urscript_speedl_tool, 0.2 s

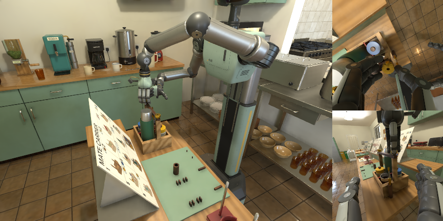R -74 494 1083, -8 3 -100, -100 1 8, 126, tips 0 -75 145, 23 74 147, 0 74 147, -23 74 147. L -116 446 942, 0 100 0, 16 0 99, 35, tips 0 25 145, 23 -19 145, 0 -27 147, -23 -18 145. Base. Camera 682, 0 48 88, 100 0 0

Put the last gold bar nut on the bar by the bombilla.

speedl(in_tool([0.000, 0.000, 0.000, 0.00, 0.00, 0.00]), a=5) # right
rq_move(0) # right
set_thumb([0.000, 0.000, 0.000]) # right
set_index([0.000, 0.000, 0.000]) # right
set_middle([0.000, 0.000, 0.000]) # right
set_ring([0.000, 0.000, 0.000]) # right
speedl(in_tool([-0.001, 0.001, -0.002, 0.00, 0.00, -2.07]), a=5) # left
rq_move(172) # left
set_thumb([0.000, 0.000, 0.000]) # left
set_index([0.000, -0.008, 0.001]) # left
set_middle([0.000, 0.012, -0.005]) # left
set_ring([0.000, -0.007, 0.000]) # left
set_base([0.000, 0.000, 0.00])
